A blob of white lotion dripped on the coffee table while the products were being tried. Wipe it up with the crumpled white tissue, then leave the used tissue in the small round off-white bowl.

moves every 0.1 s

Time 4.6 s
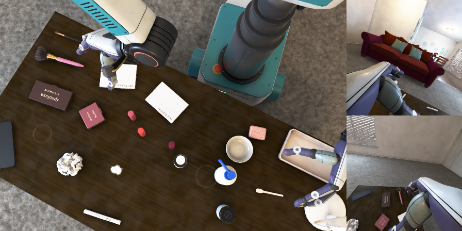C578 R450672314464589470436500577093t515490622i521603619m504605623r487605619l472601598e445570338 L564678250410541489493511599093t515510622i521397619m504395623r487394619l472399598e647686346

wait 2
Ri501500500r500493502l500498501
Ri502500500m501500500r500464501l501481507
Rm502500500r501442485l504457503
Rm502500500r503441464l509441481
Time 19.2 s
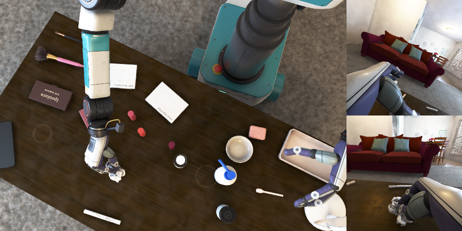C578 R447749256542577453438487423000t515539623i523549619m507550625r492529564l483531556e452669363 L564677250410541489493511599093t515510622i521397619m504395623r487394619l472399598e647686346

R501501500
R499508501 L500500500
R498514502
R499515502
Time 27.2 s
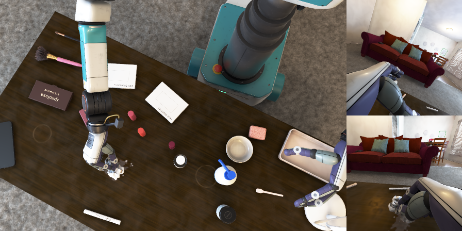C578 R447743258542577453438487423000t516539623i523549619m507550624r492529563l483531556e449666368 L564677250410541489493511599093t515510622i521397619m504395623r487394619l472399598e647686346

R500496501t503528486i498490496m498485491
Rt501520491i498494498m498489494
Ri497495498
hold
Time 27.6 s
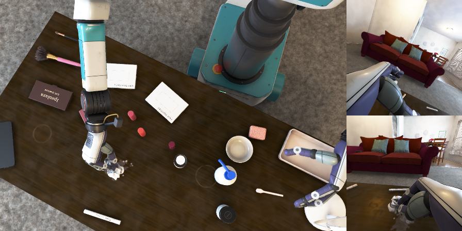C578 R447742258542577453438487423000t517539623i524549619m508550624r492529563l483531556e449666369 L564678250410541489493511599093t515510622i521397619m504395623r487394619l472399598e647686346

hold
hold
R501500500 L500500500
R502499499 L501500500
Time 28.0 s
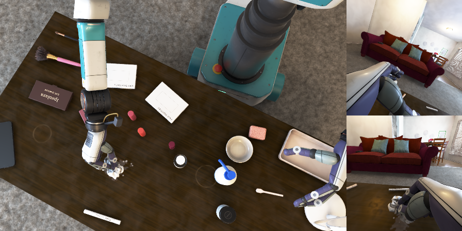C578 R447742259542577452438487423000t517539623i523549619m508550624r492529563l483531556e449666369 L564677250410541489493511599093t515510622i521397619m504395623r487394619l472399598e647686346

hold
hold
hold
hold
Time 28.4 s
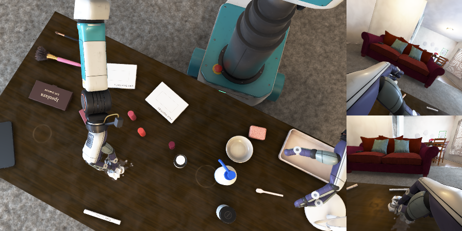C578 R448742259542577453438487423000t517539623i523549619m508550624r492529563l483531556e449666369 L564677250410541489493511599093t515510622i521397619m504395623r487394619l472399598e647686346

R499500501
hold
hold
hold
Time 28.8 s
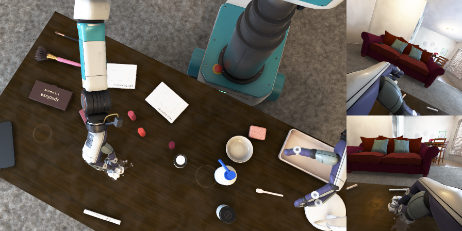C578 R448742259542577453438487423000t517539623i523549619m508550624r492529563l483531556e449666369 L564678250410541489493511599093t515510622i521397619m504395623r487394619l472399598e647686346

hold
R507509504500498500500
R514519508500495500500
R519525511500494500500
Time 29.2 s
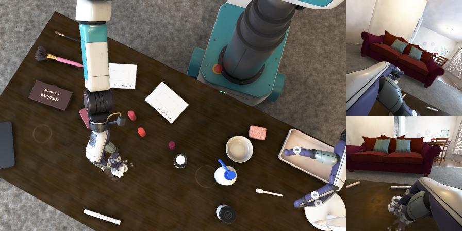C578 R450746260544577454440487421000t517539623i523549619m508550624r492529563l483531556e450667368 L564678250410541489493511599093t515510622i521397619m504395623r487394619l472399598e647686346

R520525512500493500500
R517524511500493500500 L500499500
R511521506500495500500e508509492
R504516503
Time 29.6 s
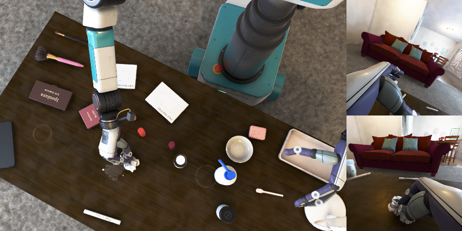C578 R458756264548577458448487416000t517539623i523549619m508550624r492529563l483531556e453670366 L564677250410541489493511599093t515510622i521397619m504395623r487394619l472399598e647686346

R500511500500499500500
R497505497
R498502497
R498501497t501524489i498493497m497487493
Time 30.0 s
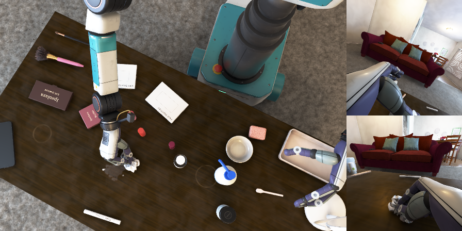C578 R457759264549577458449487415000t517539623i523549619m508550624r492529563l483531556e455672363 L564677250410541489493511599093t515510622i521397619m504395623r487394619l472399598e647686346

R497501496t502528487i497491496m496486492
R496502496t503531484i497490495m497484491
R495502495t503533482i496488494m498483490
R496502494t504536480i495487494m496481489
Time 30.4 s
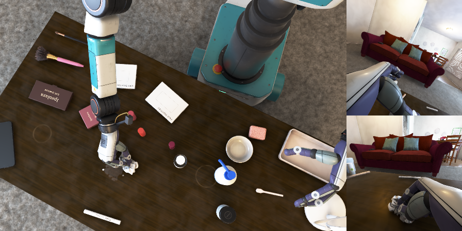C578 R456759262549577458449486415000t517539623i525548619m507550624r492529563l483531556e454671360 L564677250410541489493511599093t515510622i521397619m504395623r487394619l472399598e647686346

R496502495t504537478i494488494m497480488
R495502495m497481488
R495502494
R495502494i495487493
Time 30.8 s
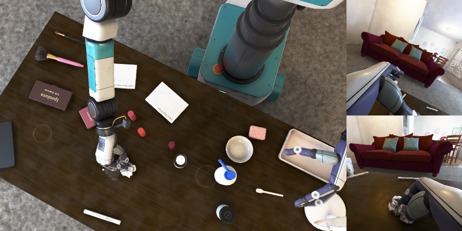C578 R454759259549577458449486415000t516539623i523549619m506549624r492529563l483531556e454671357 L564677250410541489493511599093t515510622i521397619m504395623r487394619l472399598e647686346

R495502493
R494502493
R494502493
R494502494t504537478i495487494
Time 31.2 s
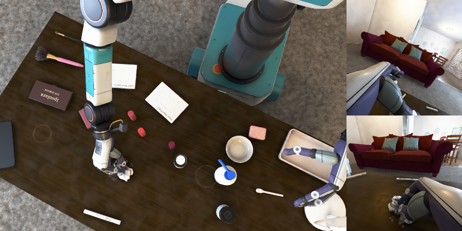C578 R452759256549577458449486415000t516539623i524549619m506549624r492529563l483531556e455670353 L564677250410541489493511599093t515510622i521397619m504395623r487394619l472399598e647686346

R494501494 L499500500
R491493497501502500500 L500500500
R485486500500504500500
R476486504500505500500t504534481i496488494m497482489 L501499500
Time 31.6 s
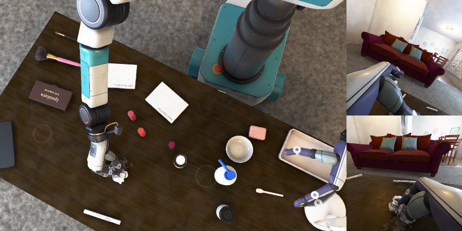C578 R447756255547577457447487417000t516539623i523549619m506549624r492529563l483531556e453668352 L564678250410541489493511599093t515510622i521397619m504395623r487394619l472399598e647686347

R470494507500505500500t502527487i498492496m498487492
R472503506500505500500t501521492i498495498m499490495
R481510505500504500500t501521491
R492512503
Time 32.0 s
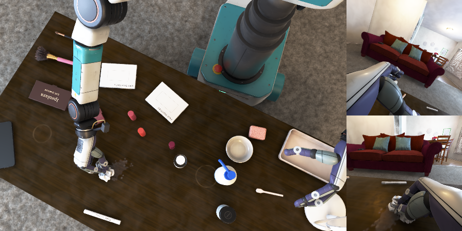C578 R436757257545577454441487420000t517539624i524550620m509551624r492529563l483531556e453668350 L564677250410541489493511599093t515510622i521397619m504395623r487394619l472399598e647686346

R499510501500501501500
R502505500
R504502500
R505501500t501524489i497492497m496487493
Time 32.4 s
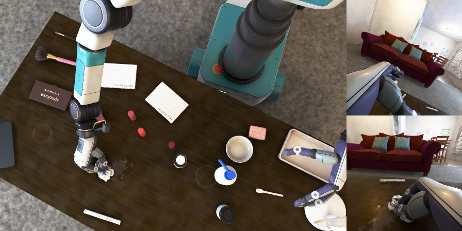C578 R436759257543577454440486421000t517539624i524550620m508551624r492529563l483531556e455670349 L564677250410541489493511599093t515510622i521397619m504395623r487394619l472399598e647686346

R506501500t501527487i497490496m496485492
R507501500t502530484i497489495m496484491
R508501500t502533481i496488494m496482489
R509502501t503536479i494488494m496480488 L500499500
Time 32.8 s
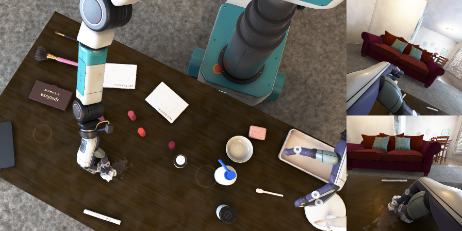C578 R439759257543577454440486421000t517540623i525549619m506550624r492529563l483531556e455670351 L564677250410541489493511599093t515510622i521397619m504395623r487394619l472399598e647686347

R509503500t504537478i494487494m497480488
R509503501i496485493 L499500500
R509501501500500499500
R507491501 L500500500
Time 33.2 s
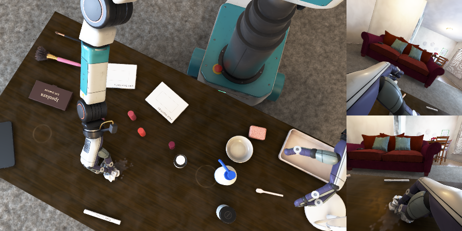C578 R442759257543577454440486421000t516540623i523550620m506550624r492529563l483531556e455671353 L564677250410541489493511599093t515510622i521397619m504395623r487394619l472399598e647686346

R506479501500501500500
R505468503500502500500t504534481i497487494m497482489
R509466504t504535479i496486493m497481488
R511471504500501500500t504537478i496485493m497480488
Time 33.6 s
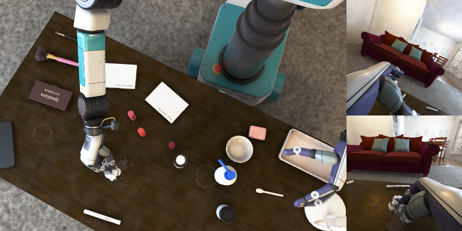C578 R445747258543577453438487422000t516540623i523549620m507550624r492529563l483531556e450666364 L564678250410541489493511599093t515510622i521397619m504395623r487394619l472399598e647686346

R511479504500501500500
R506489502t504537478i495486493
R502496500t503534481i495488494m497482489
Rt502526487i497491496m498486492
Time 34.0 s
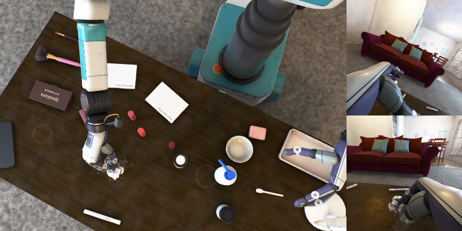C578 R448742259542577453438487423000t517540623i524549619m507550624r492529563l483531556e449666369 L564678250410541489493511599093t515510622i521397619m504395623r487394619l472399598e647686346

Rt501520491i497494497m498489494
Ri496495498
hold
hold
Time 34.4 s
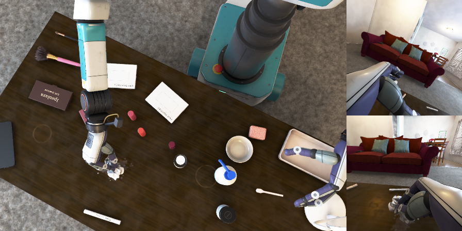C578 R448742259542577453438487423000t517539623i523550620m508551624r492529563l483531556e449666369 L564678250410541489493511599093t515510622i521397619m504395623r487394619l472399598e647686346

R500500500i498493497
hold
hold
hold
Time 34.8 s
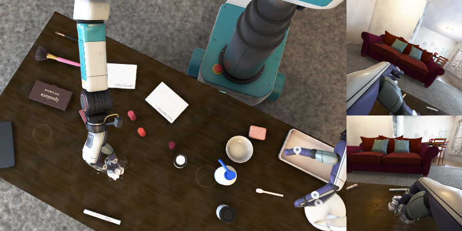C578 R448742258542577453438487423000t517539623i523550620m508551624r492529563l483531556e449666369 L564678250410541489493511599093t515510622i521397619m504395623r487394619l472399598e647686346

hold
L500499501
hold
hold
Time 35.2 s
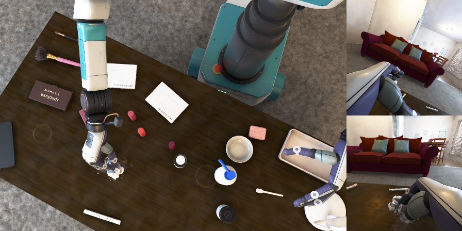C578 R447742259542577453438487423000t517539623i523550620m508551624r492529563l483531556e449666369 L564678250410541489493511599093t515510622i521397619m504395623r487394619l472399598e647686346

hold
hold
hold
hold
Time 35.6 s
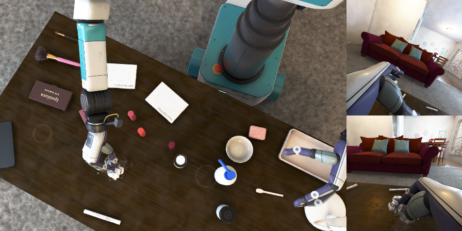C578 R448742259542577453438487423000t517539623i523550620m508551624r492529563l483531556e449666369 L564678250410541489493511599093t515510622i521397619m504395623r487394619l472399598e647686346

hold
hold
hold
hold
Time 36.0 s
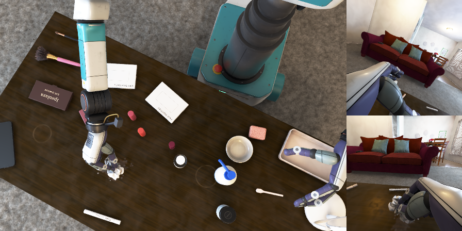C578 R448742259542577453438487423000t517539623i523550620m508551624r492529563l483531556e449666369 L564678250410541489493511599093t515510622i521397619m504395623r487394619l472399598e647686346

R493506498
R486514496
R480517494
R477518493t500522490i498492497m497488494
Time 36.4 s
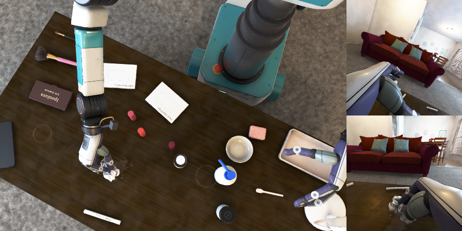C578 R442747257543577453438487423000t517539623i523550620m508551624r492529563l483531556e449665362 L564678250410541489493511599093t515510622i521397619m504395623r487394619l472399598e647686346

R474519493500501500500t501525488i497490496m496486493
R477519494t502528485i497489495m498484491
R482517496t503531483i497488494m498483490 L500499500
R488516497t503534481i496486494m497482489
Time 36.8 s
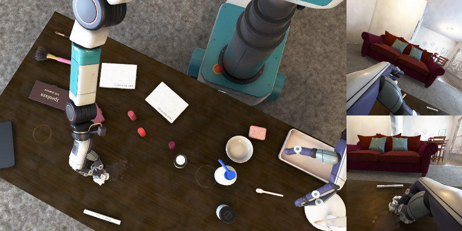C578 R433755254543577452438487423000t517540623i523550620m506550624r492529563l483531556e453667348 L564677250410541489493511599093t515510622i521397619m504395623r487394619l472399598e647686347

R494513500t504537478i496485493m497480488
R499510502i497484492
R501506503t503534481i497486494m497482489
R503503503t501526487i497491496m498486492
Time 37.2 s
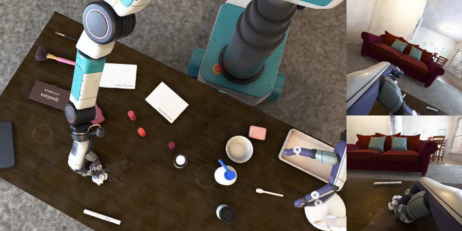C578 R431759254542577452437487423000t517539623i524550620m507550624r492529563l483531556e457669342 L564677250410541489493511599093t515510622i521397619m504395623r487394619l472399598e647686346

R504503505t501527487
R506503506t502530485i497489495m497484491
R506503507t503533482i497487494m498482490
R506503508t504536479i497485493m497481488
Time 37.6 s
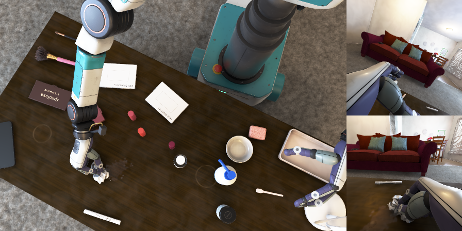C578 R433759256542577452437486423000t517540623i523550620m507550624r492529563l483531556e456669346 L564677250410541489493511599093t515510622i521397619m504395623r487394619l472399598e647686346

R506503508t504537478i496485493m497480488
R507503509
R507503509
R507501508
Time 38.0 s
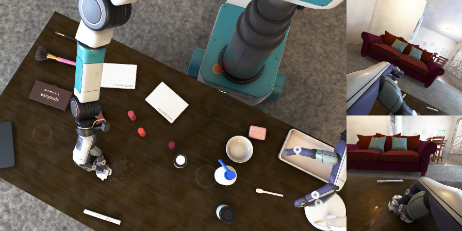C578 R435759258542577452437486424000t517540623i523549620m506550624r492529563l483531556e454669351 L564677250410541489493511599093t515510622i521397619m504395623r487394619l472399598e647686346

R507494501
R507486491
R510486479t503534481i496487494m497482489
R512493473t501526487i497491496m498486492
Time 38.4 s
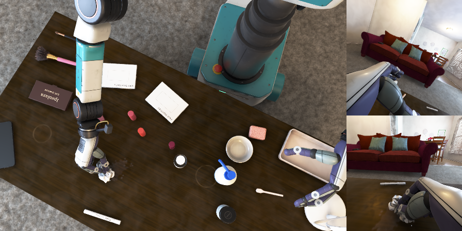C578 R438755255542577452437487423000t517539623i523549620m506550624r492529563l483531556e453668353 L564677250410541489493511599093t515510622i521397619m504395623r487394619l472399598e647686346

R512504476t501520491i498494497m499489494
R508510484
R504511493
R503509499t501520491m503492496
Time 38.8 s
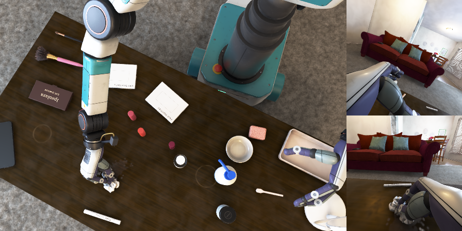C578 R442758248542577452437487423000t516539623i523550620m503547623r492529563l483531556e458670344 L564677250410541489493511599093t515510622i521397619m504395623r487394619l472399598e647686346

R503505502
R504505504t502524489i498492496m502491495 L500500500
R505505505t502527487i498490496m502489494
R506504506t503530485i497489495m501487493
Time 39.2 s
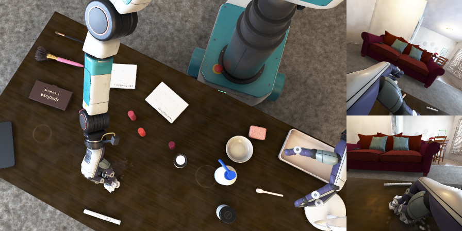C578 R442759248542577452437486423000t517540623i523550620m505548623r492529563l483531556e458671345 L564677250410541489493511599093t515510622i521397619m504395623r487394619l472399598e647686346

R505503507t502533482i496487494m499484490
R505501508t503535480i496485493m498482489
R504491508t504537478i498483492m498482488
R503477508i496484492
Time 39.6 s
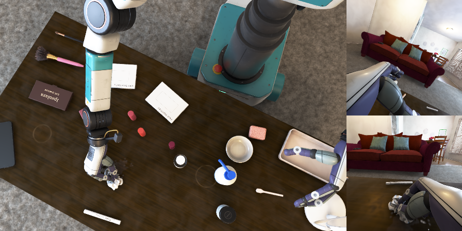C578 R444758251542577452437487423000t518540623i524550620m506548623r492529563l483531556e456671350 L564678250410541489493511599093t515510622i521397619m504395623r487394619l472399598e647686346

R503467510i495485493
R506466514t502534481i496486494m498484490
R508472516t503536478i496484492m497482488
R507480515m497482489
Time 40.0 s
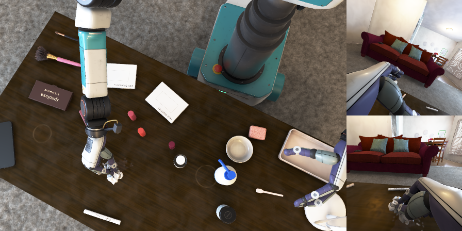C578 R446744256542577452437487423000t518540623i523550620m506548623r492529563l483531556e450667365 L564677250409541489493511599093t515510622i521397619m504395623r487394619l472399598e647686346

R504490509
Rt502534481i496486493m497484490
Rt500526487i498490495m498488493
Rt499520491i498493497m498491495
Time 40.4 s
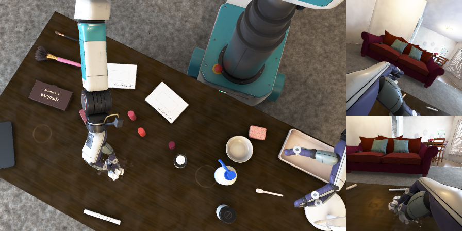C578 R447742258542577452437487423000t519540623i525550620m507548623r492529563l483531556e449666369 L564677250410541489493511599093t515510622i521397619m504395623r487394619l472399598e647686346

hold
hold
hold
hold
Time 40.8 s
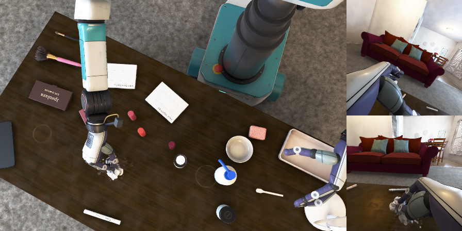C578 R447742258542577452437487423000t517541623i524551620m503546622r492529563l483531556e449666369 L564677250410541489493511599093t515510622i521397619m504395623r487394619l472399598e647686346

hold
hold
hold
hold
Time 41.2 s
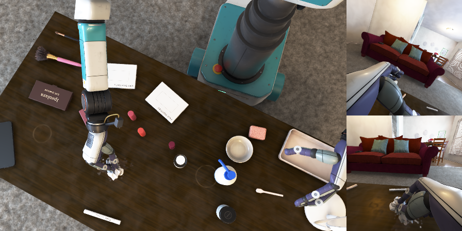C578 R448742258542577452437487423000t517541623i524551620m503546622r492529563l483531556e449666369 L564677250410541489493511599093t515510622i521397619m504395623r487394619l472399598e647686347

R500500500 L500500500
R499501501 L499500500
R492509504
R485518507
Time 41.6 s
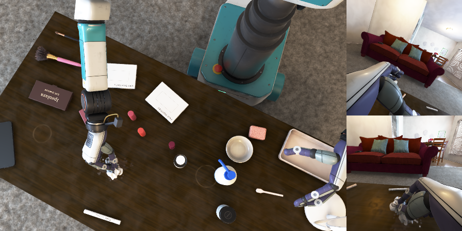C578 R446744259542577452437487423000t517541623i524551620m503546622r492529563l483531556e449666368 L564678250410541489493511599093t515510622i521397619m504395623r487394619l472399598e647686346

R479523510
R477525510t500521491i497491497m502492496
R481524508t501524489i497490496m502491495
R487522507t501527486i496488495m500488493
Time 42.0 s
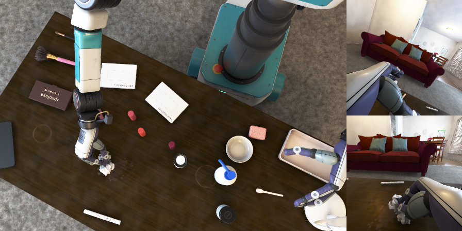C578 R437754263542577452437487423000t519541623i524551620m506548623r492529563l483531556e450667361 L564678250410541489493511599093t515510622i521397619m504395623r487394619l472399598e647686347

R494517503t500526487i496489495m498488493 L500499500
R498511501t499522489i497491496m498490494
R500506502t499519491i498492497m498491495
R501502503
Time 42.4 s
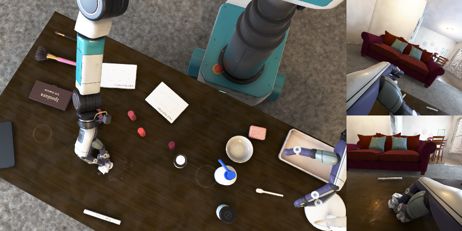C578 R436759264542577452437487423000t520540623i524552620m508549624r492529563l483531556e453669357 L564677250410541489493511599093t515510622i521397619m504395623r487394619l472399598e647686346

R504502502t498523489i497490496m497489494 L500500500
R505503501t499526487i497489495m498487493
R506503498t500529485i496487495m498486492
R505503496t501532482i495486493m498485490
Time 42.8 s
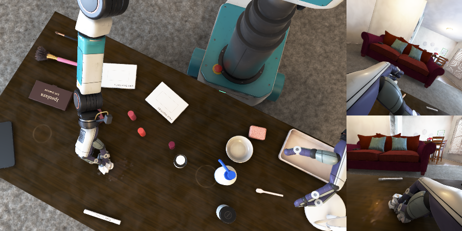C578 R436759264542577452437486424000t518541623i523552620m506547623r492529563l483531556e453669358 L564677250410541489493511599093t515510622i521397619m504395623r487394619l472399598e647686346

R502503495t502534480i496483493m498483490
R499503496t502536478i496483492m498483489
R497503500
R495503503
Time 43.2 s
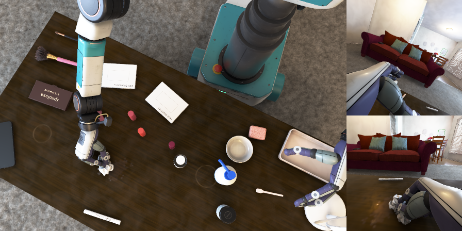C578 R436759262542577452437487423000t519540623i524551620m506544621r492529563l483531556e453669356 L564677250410541489493511599093t515510622i521397619m504395623r487394619l472399598e647686346

R495503506
R498501507
R501493505
R503482501
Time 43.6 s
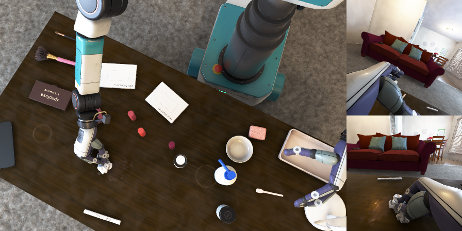C578 R435758264542577452437487423000t519541623i524551620m506545622r492529563l483531556e452668358 L564678250410541489493511599093t515510622i521397619m504395623r487394619l472399598e647686346

R509472496
R514469494t501533481i495485493m498487492
R520474491t500529485i496487494m499490494
R523477489t500532482i495486493m498488492
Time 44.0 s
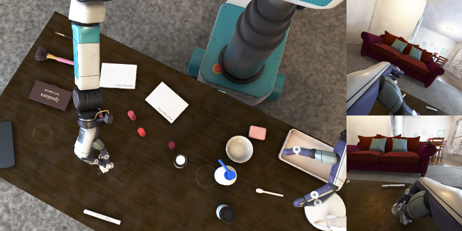C578 R441747262542577452437487423000t520540623i526551620m506545622r492529563l483531556e448665367 L564677250410541489493511599093t515510622i521397619m504395623r487394619l472399598e647686346

R521483490t498525488i495490496m499492495
R516489492t499525487i495489495m499491495
R509495496t499528485i496487494m498489494
Rt498521490i498490496m499493496
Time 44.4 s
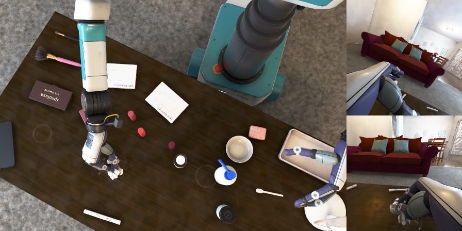C578 R448742258542577452437487423000t520541623i525552620m506545622r492529563l483531556e449666369 L564677250410541489493511599093t515510622i521397619m504395623r487394619l472399598e647686346

R500500502t497519492i497491497m499494497
hold
hold
Rm498494496
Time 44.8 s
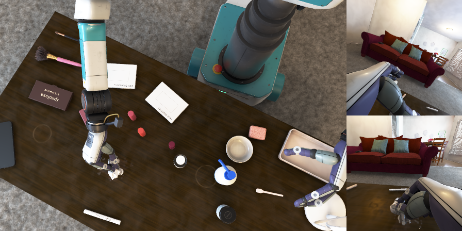C578 R448742259542577452437487423000t520540623i525552620m507545622r492529563l483531556e449666369 L564677250410541489493511599093t515510622i521397619m504395623r487394619l472399598e647686346

R500500500
Rt497519491
hold
hold
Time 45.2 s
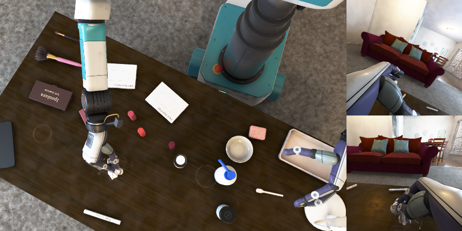C578 R448742259542577452437487423000t520541623i525552620m505545622r492529563l483531556e449666369 L564677250410541489493511599093t515510622i521397619m504395623r487394619l472399598e647686346

hold
hold
R501489502
R504478505
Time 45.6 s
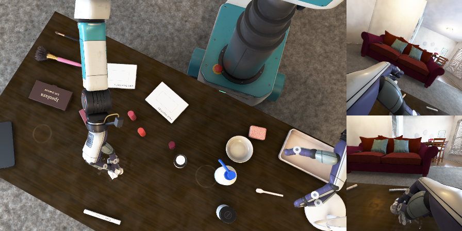C578 R448740259542577452437487423000t520540623i525552620m505545622r492529563l483531556e449666370 L564678250410541489493511599093t515510622i521397619m504395623r487394619l472399598e647686346

R510470513
R518468521
R526472527499501500500t498521490i496491496m500494496e506498540
R532478530499501499500t498524488i496489495m499492495e512502541
